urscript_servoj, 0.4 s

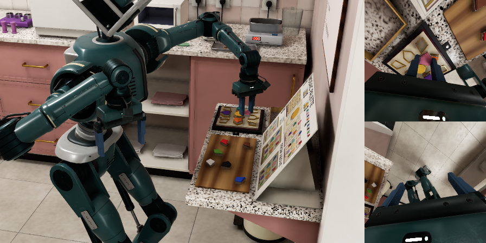R joints 129 89 -94 134 -64 114 -96, 255 -341 228, -1 0 -100, -55 -83 0, 110. L joints 105 63 -111 109 93 -80 3, 430 305 70, 0 0 -100, -66 -75 0, 29. Torso joints 379. Base. Camera 837 -1337 896, -33 82 -46, 93 38 0
servoj([2.2430, 1.5582, -1.6410, 2.3408, -1.1139, 1.9869, -1.6757]) # right
rq_move(0) # right
servoj([1.8245, 1.0997, -1.9373, 1.8989, 1.6315, -1.4042, 0.0580]) # left
rq_move(188) # left
set_torso([0.379])
set_base([0.000, 0.000, 0.0000])

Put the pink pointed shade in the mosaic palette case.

servoj([2.2403, 1.5607, -1.6441, 2.3436, -1.1189, 1.9831, -1.6773]) # right
servoj([1.8215, 1.1487, -1.9547, 1.8095, 1.6332, -1.4007, 0.6711]) # left
rq_move(211) # left
set_torso([0.381])
